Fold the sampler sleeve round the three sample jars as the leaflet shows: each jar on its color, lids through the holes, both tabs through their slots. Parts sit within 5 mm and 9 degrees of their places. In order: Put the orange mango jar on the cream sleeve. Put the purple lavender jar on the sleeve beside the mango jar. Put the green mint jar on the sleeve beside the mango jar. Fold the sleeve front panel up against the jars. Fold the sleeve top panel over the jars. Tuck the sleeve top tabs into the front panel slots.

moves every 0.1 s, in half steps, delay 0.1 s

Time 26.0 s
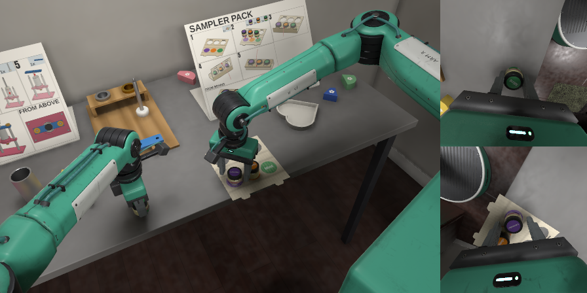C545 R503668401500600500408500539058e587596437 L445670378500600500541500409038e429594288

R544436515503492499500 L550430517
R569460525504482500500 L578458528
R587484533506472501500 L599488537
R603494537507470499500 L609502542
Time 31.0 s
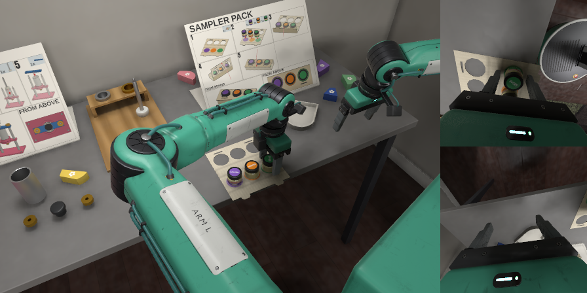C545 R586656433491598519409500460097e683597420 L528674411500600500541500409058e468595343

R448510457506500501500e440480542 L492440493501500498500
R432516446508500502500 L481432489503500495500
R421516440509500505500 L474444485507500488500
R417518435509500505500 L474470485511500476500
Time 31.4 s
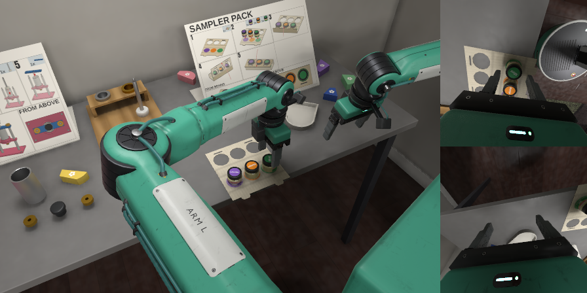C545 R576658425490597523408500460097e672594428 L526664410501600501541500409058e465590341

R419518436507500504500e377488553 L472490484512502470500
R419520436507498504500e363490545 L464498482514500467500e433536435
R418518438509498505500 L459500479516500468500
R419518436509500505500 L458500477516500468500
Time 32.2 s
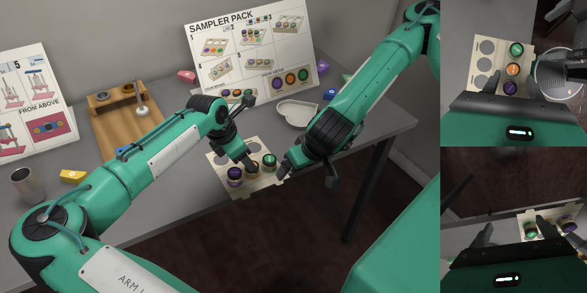C545 R540667398485592535408500460097e609594442 L510660402544587520541500409058e438607310

R454510463505500503500e418510487 L476496486508502482500
R464508471503498502500 L481496489506502485500
R477504480 L488498493503500490500
R490502490502500501500 L496500495
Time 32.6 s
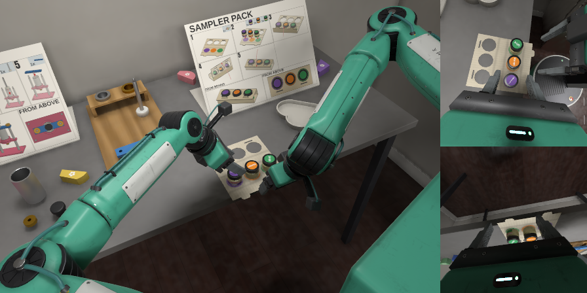C545 R530669391483591538409500460097e595596439 L505660400555579525541500409058e434613302

hold
hold
hold
hold
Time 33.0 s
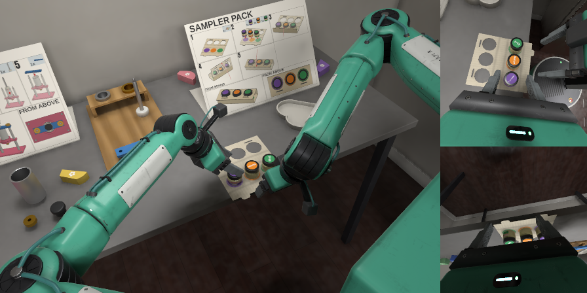C545 R529670390483591539408500460097e594596439 L504660400556579525541500409058e434613302

hold
R503498499 L503498499
L504498500
R503500499
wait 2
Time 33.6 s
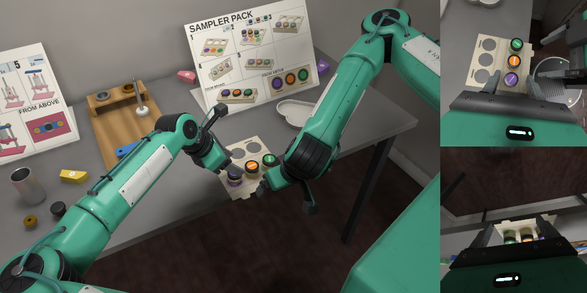C545 R530670391483591539408500460097e595596439 L505660400556579525541500409058e434613302

R503502499 L504502497501500498460
R504506500 L505506498501500498460
R502508501 L505510498500500500460
R500508500 L504510500502500501465
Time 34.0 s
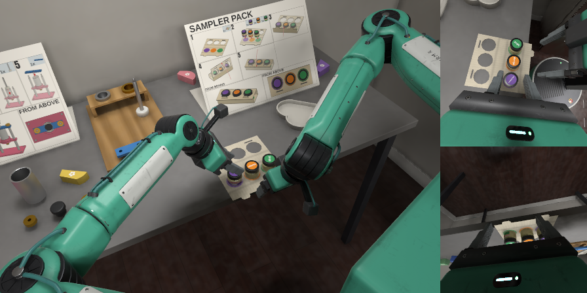C545 R530671391483591539408500460097e595597439 L505661400557579525541500409035e434614302

R500510500 L504512500
R499514502 L503512499500500500500
R499524502 L503514499
R498534503 L503514499
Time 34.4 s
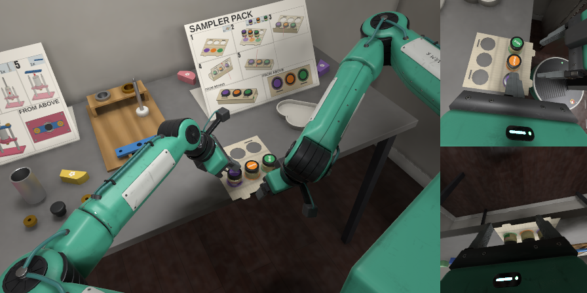C545 R530674391483591539408500460097e595599439 L506664400556579525541500409000e435615303

R499534506 L501514498
R497526510 L501514498
R494514515 L501514498
R492504518 L501516498
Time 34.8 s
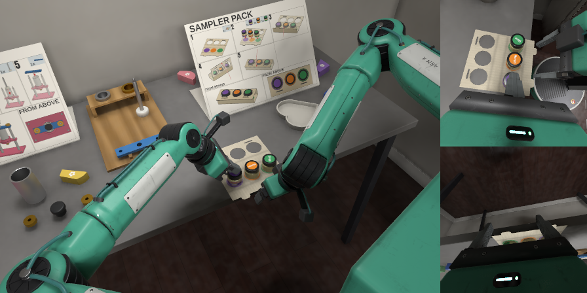C545 R529680393483591539408500460097e595603439 L506666400556578526541500409000e435617302

R494492515 L501518498
R497486510
R498484503
R499482502
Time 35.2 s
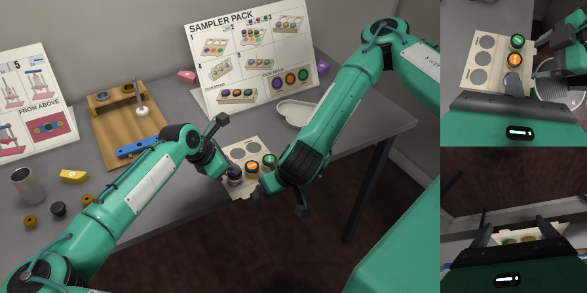C545 R528679396483591539408500460097e597601440 L506666400557578526541501409000e435617302

R499480502
R498480503
R498480508
R497480510
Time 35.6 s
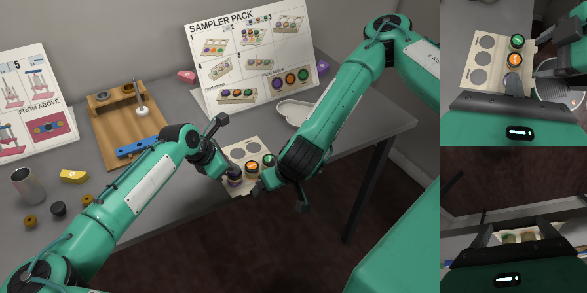C545 R527675396483591539408500460097e598599440 L506666400557578526541501409000e435617302

R496482511
R495482513
R493484517
R492488518
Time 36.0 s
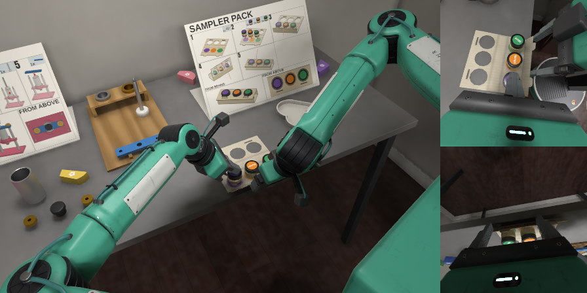C545 R527672398483591539408500460097e599597440 L506666400557578526541501409000e435617302

R493492517
R495496513
R495500509
R499500502
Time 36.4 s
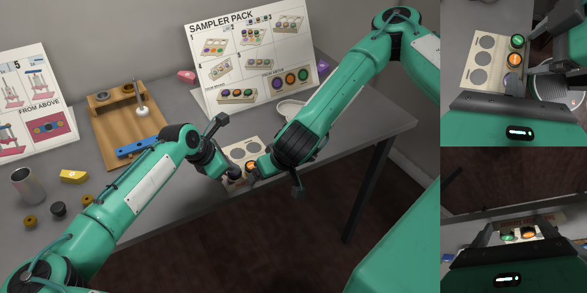C545 R525671402483591539409500460097e601596440 L506666400557578526541501409000e435617302

R506496490
R512488479498500499500
R521466482489500496500
R523446499478500490500
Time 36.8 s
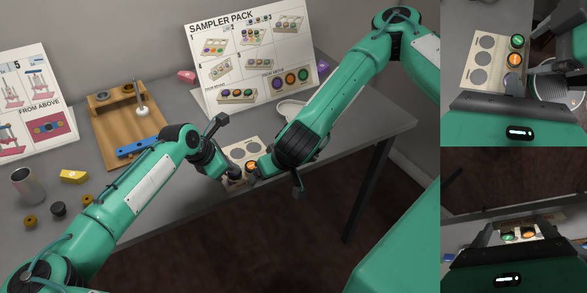C545 R527669399484591537409500460097e602594441 L506666400557578526541501409000e435617302

R509456537473500487500
R491480570473500487500
R479494591475500488500
R474496596476500489500e524500502
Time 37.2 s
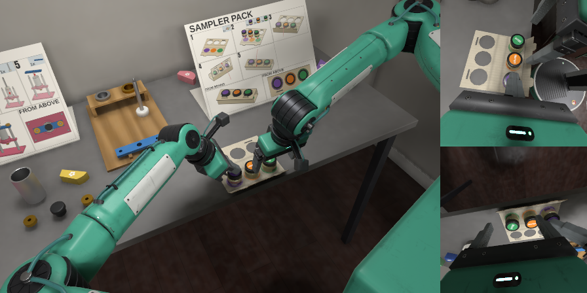C545 R527662409492598520409500460097e613592442 L506666400557578526541501409000e435617302

R467500596478502490500 Le502496505
R458504591482502492500
R449514584489500496500
R442520580495500497500
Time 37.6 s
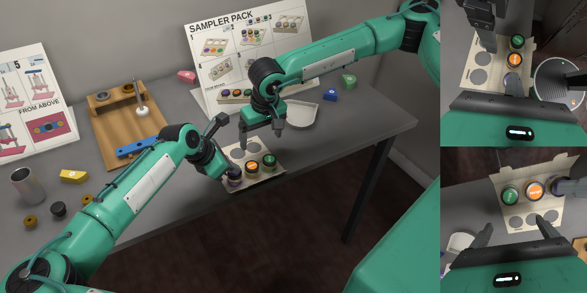C545 R520662428498600504408500460097e610594442 L506666400557578526541500409000e435616302

R441524568497500498500
R449528554498500499500
R467540534
R484546516
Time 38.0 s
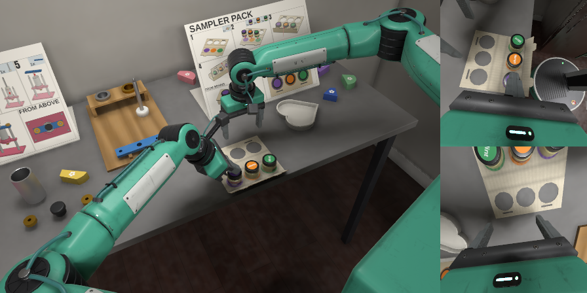C545 R508668442500600500408500460097e600599440 L506666400557578526541500409000e435616302

R494544506
R499532502500500500500
R501516498
hold
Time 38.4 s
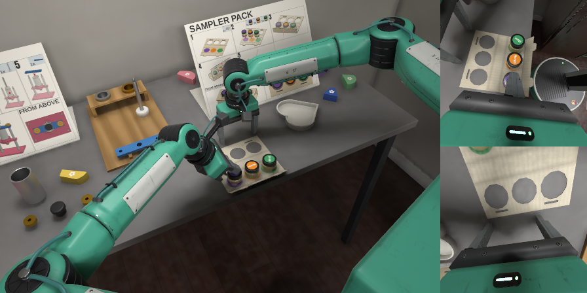C545 R507675443500600500408500460096e599602440 L506666400557578526541500409000e435616302

hold
R500502491
R501500482
R501498482501498498500
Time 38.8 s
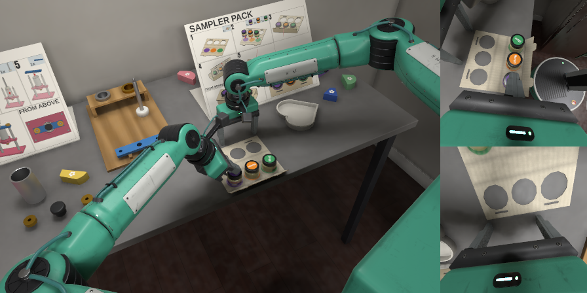C545 R507675442500600501408500460097e599602440 L506666400557578526541500409000e435616302

R501498489
R502494497500500500500
R501490498
R499490502
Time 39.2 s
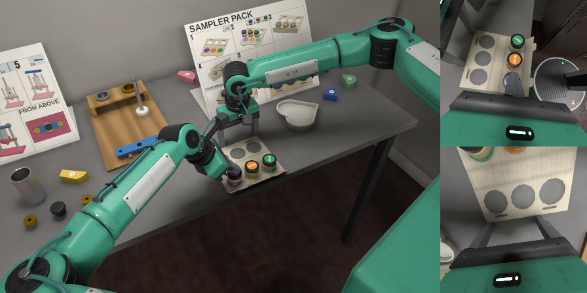C545 R507674441500600501409500460097e599601440 L506666400557578526541500409000e435616302

R497496505
R500504504
R502508501
R502506497
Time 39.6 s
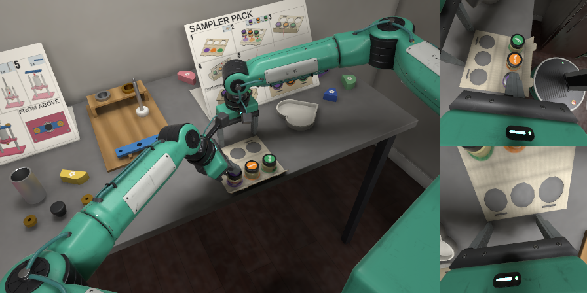C545 R507674441500600501409500460097e599601440 L506666400557578526541500409000e435616302

R502502492
R504496493
R502490497
R503486495
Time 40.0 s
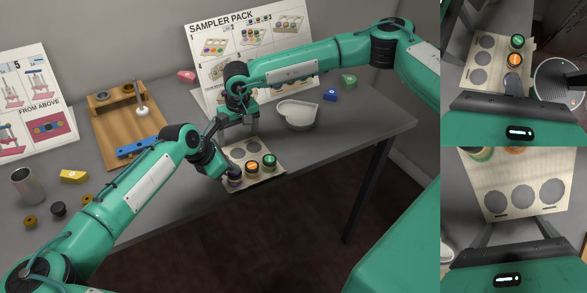C545 R507674441500600501409500460097e599602440 L506666400557578526541500409000e435616302

R503486495
R502490497
hold
hold
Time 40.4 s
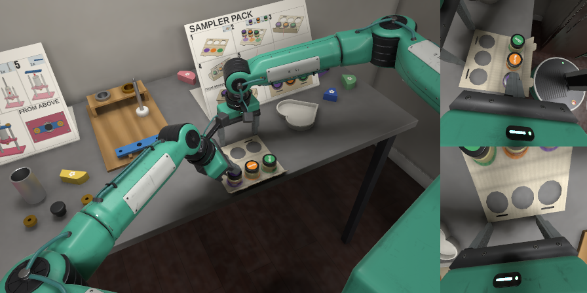C545 R508672440500600501409500460097e599600440 L506666400557578526541500409000e435616302

hold
hold
R496502507
R495506513
R497512510
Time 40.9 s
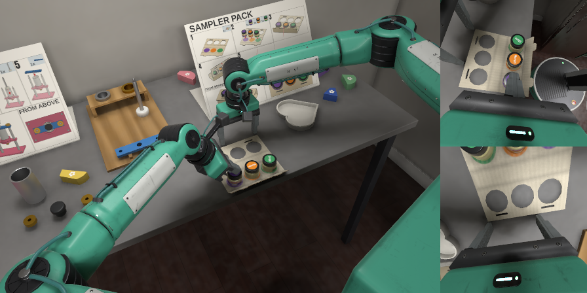C545 R507673441500600501409500460097e599601440 L506666400557578526541500409000e435616302

R500516500
R502512492
R504502489
R505494491
